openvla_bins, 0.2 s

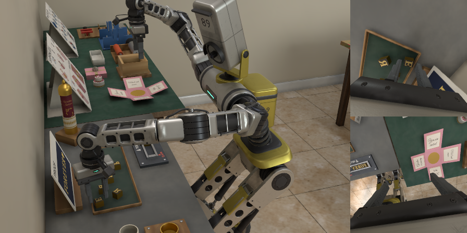R -156 -277 1730, 2 89 46, -26 -44 86, 110. L -234 241 1232, 2 88 47, -89 23 -40, 37. Base. Camera 823, -2 -89 -46

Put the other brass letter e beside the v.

128 128 128 128 128 128 255 128 133 131 128 128 128 86 128 128 128
